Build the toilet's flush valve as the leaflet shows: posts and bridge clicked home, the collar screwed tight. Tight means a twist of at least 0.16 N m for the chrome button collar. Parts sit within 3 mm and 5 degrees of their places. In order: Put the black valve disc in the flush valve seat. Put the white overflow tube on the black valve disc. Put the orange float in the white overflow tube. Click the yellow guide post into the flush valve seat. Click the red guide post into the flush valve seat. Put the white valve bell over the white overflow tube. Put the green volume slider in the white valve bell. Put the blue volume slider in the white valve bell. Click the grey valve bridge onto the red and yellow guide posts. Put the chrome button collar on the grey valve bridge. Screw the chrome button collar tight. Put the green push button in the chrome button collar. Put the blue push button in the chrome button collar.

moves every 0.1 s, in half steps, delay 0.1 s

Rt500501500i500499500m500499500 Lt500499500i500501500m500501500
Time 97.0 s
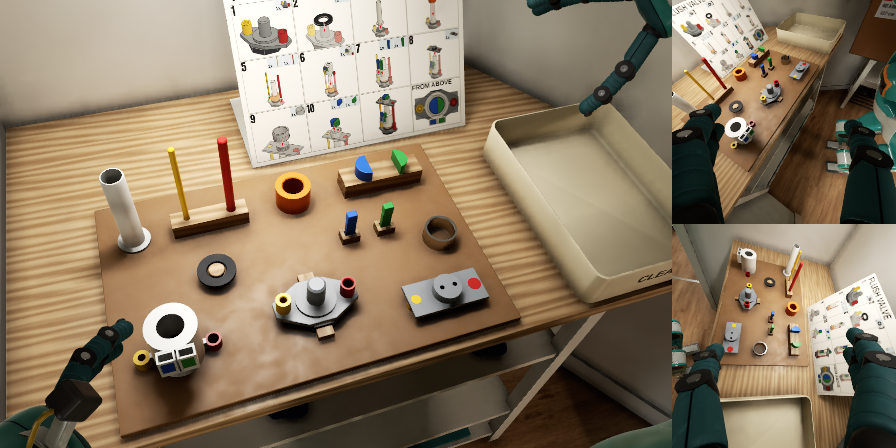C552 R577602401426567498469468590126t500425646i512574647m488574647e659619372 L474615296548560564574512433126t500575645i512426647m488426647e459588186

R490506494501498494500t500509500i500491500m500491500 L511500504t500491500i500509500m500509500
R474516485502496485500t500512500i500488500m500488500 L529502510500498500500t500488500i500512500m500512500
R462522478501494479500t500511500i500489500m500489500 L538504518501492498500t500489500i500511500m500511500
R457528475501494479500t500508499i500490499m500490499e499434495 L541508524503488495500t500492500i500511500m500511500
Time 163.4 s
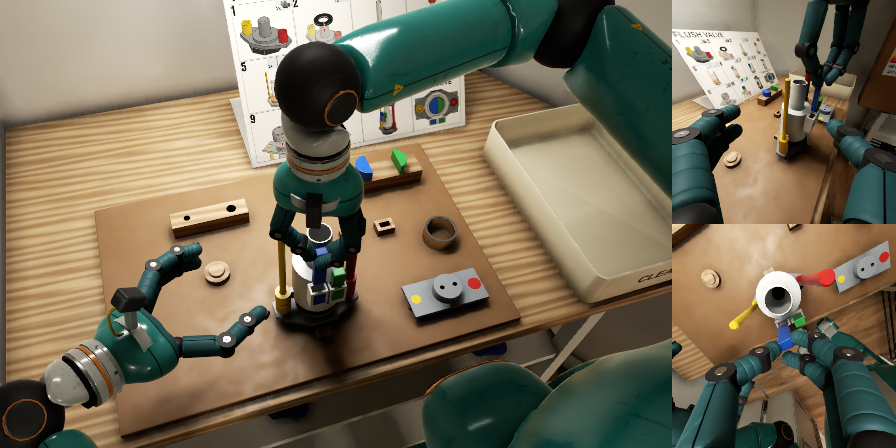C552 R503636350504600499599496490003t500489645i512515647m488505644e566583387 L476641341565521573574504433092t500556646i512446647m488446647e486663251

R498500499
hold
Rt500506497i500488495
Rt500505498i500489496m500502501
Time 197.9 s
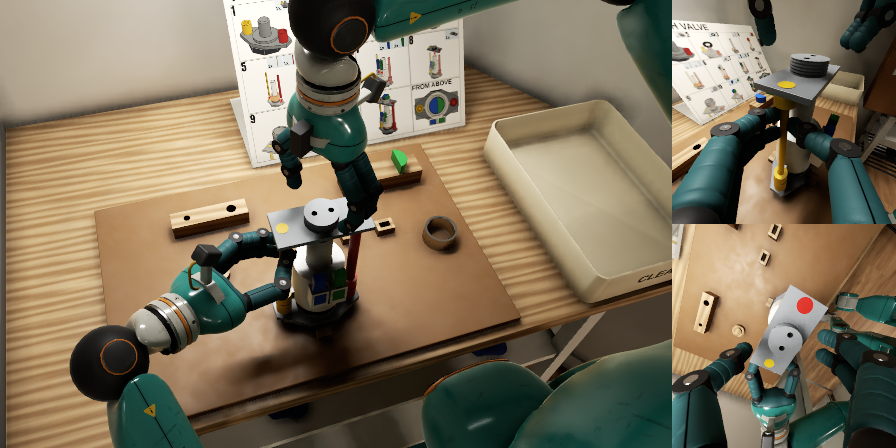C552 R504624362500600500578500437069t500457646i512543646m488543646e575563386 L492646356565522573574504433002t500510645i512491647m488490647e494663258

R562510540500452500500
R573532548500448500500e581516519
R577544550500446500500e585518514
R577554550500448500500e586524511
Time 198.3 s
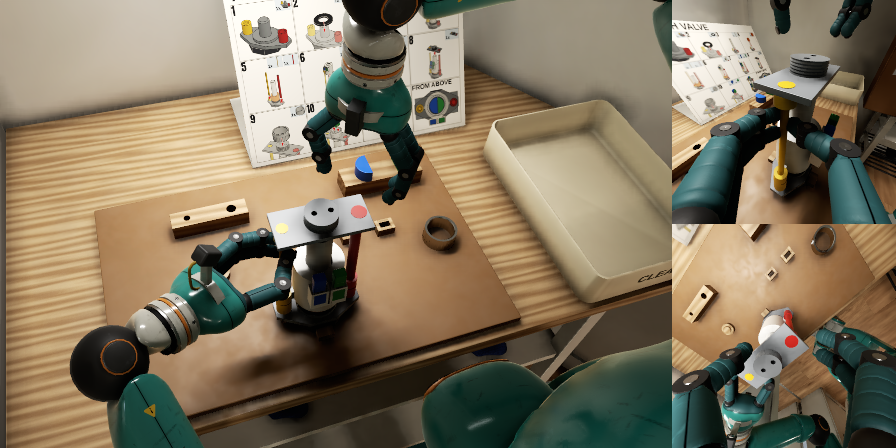C552 R516625370500600501594500465069t500457646i512542646m488543646e589564389 L492646356565522573574504433002t500510645i512491647m488490647e494663258

R573556548502450501500e587522504
R572564546502450501500
R569566543500452500500
R567574542500454500500
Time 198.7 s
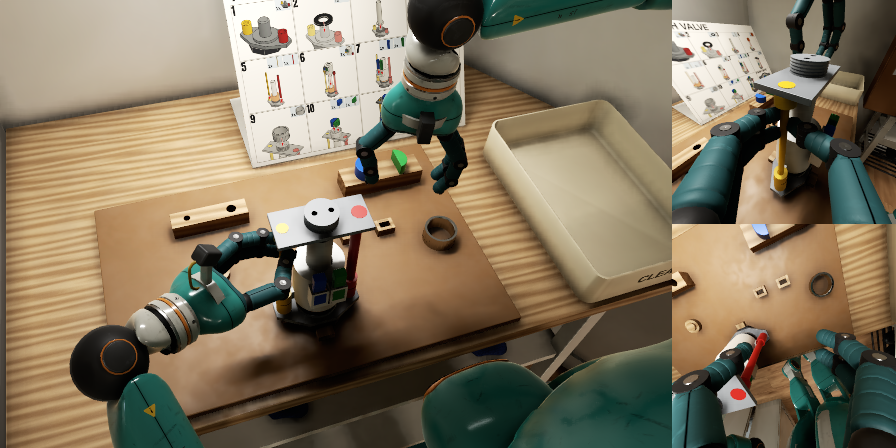C552 R533637381499600501600501504069t500457646i512542646m488543646e607569391 L492646356565522573574504433002t500510645i512491647m488490647e494663258

R562576540502456501500
R557580536502460501500
R550586531500462500500
R539590526500466500500
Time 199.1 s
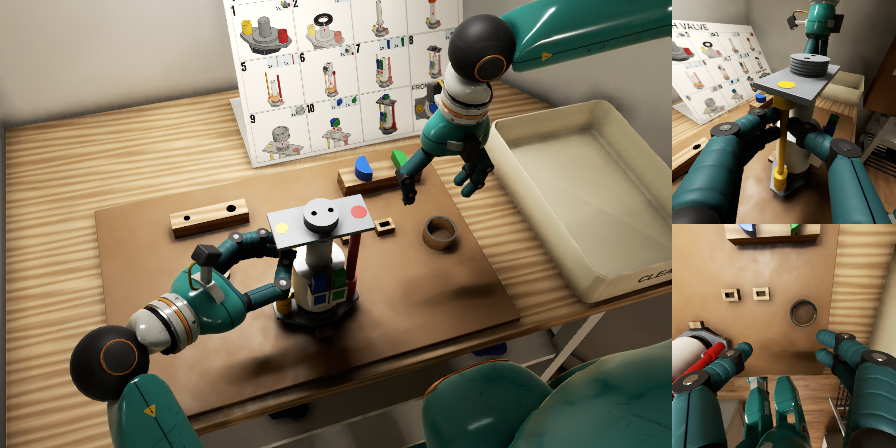C552 R547654390499600501593501536069t500457646i512542646m488543646e620575389 L492646356565522573574504433002t500510645i512491647m488490647e494663258

R527586519502474501500
R514570508502484501500e494520504
R504548501
R500524500500498500500
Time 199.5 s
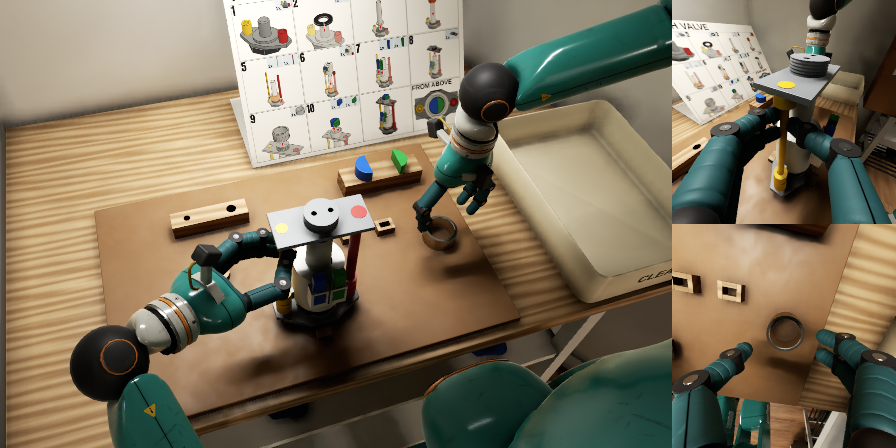C552 R554672394499600501584501554069t500457646i512542646m488543646e621581389 L492646356565522573574504433002t500510645i512491647m488490647e494663258

hold
hold
hold
R497512501t500505500i500495500m500495500
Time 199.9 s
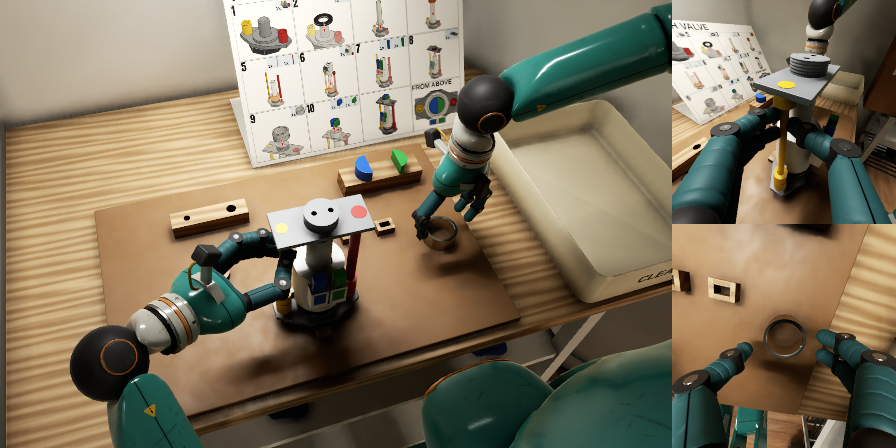C552 R554675394499600501584501555069t500457646i512542646m488543646e620582390 L492646356565522573574504433002t500510645i512491647m488490647e494663258

R497526503498500499500
R497530501t500505500i500495500m500495500
R499526502t500505500i500495500m500495500
R500516500t500505500i500495500m500495500
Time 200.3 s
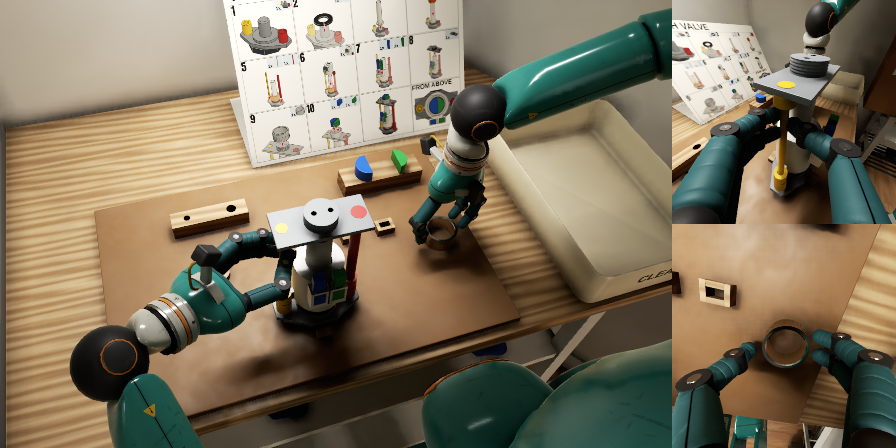C552 R553680394499600500584501555059t500462646i512537646m488538646e619585390 L492646356565522573574504433002t500510645i512491647m488490647e494663258

Rt500505500i500495500m500495500
R500500500t500505500i500495500m500495500
Rt500505500i500495500m500495500
Rt500505500i500495500m500495500
